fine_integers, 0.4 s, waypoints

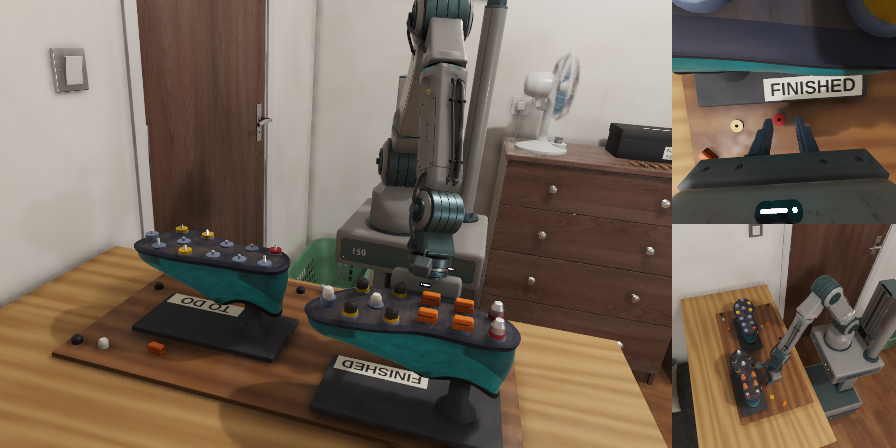R 511 127 870, 28 1 -96, 6 -100 1, 31. Base. Camera 1203 183 1334, -89 -27 -36, -31 95 6
51124,12678,86972,-31060,-961,-4433,3140,0,0,0

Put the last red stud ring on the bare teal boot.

51669,13700,85133,-31031,-978,-4595,3140,-10,0,-1
